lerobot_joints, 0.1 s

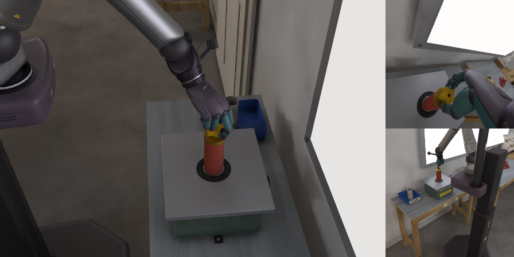R joints 30 44 27 110 84 -40 -55, 541 -134 306, 1 1 -100, 59 -81 0, 35, tips 15 20 124, 24 70 125, 7 71 125, -10 43 56, -22 41 51. Torso joints 874. Camera 338 -938 1098, 13 71 -69, 98 -19 -1
{"j1.pos": 29.6, "j2.pos": 43.6, "j3.pos": 26.8, "j4.pos": 109.8, "j5.pos": 84.0, "j6.pos": -39.8, "j7.pos": -54.9, "grip.pos": 37, "thumb_x.pos": 15.0, "thumb_y.pos": 19.7, "thumb_z.pos": 124.2, "index_x.pos": 24.3, "index_y.pos": 69.6, "index_z.pos": 125.4, "middle_x.pos": 7.0, "middle_y.pos": 70.7, "middle_z.pos": 125.3, "ring_x.pos": -10.1, "ring_y.pos": 43.0, "ring_z.pos": 55.8, "little_x.pos": -21.8, "little_y.pos": 41.4, "little_z.pos": 51.3, "t1.pos": 873.6}

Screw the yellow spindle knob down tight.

{"j1.pos": 22.5, "j2.pos": 49.1, "j3.pos": 27.0, "j4.pos": 97.4, "j5.pos": 108.6, "j6.pos": -62.1, "j7.pos": -44.0, "grip.pos": 22, "thumb_x.pos": 18.3, "thumb_y.pos": 55.4, "thumb_z.pos": 111.8, "index_x.pos": 21.7, "index_y.pos": 52.8, "index_z.pos": 120.3, "middle_x.pos": 6.0, "middle_y.pos": 53.3, "middle_z.pos": 118.3, "ring_x.pos": -10.4, "ring_y.pos": 42.5, "ring_z.pos": 55.9, "little_x.pos": -21.1, "little_y.pos": 40.5, "little_z.pos": 52.0, "t1.pos": 873.9}
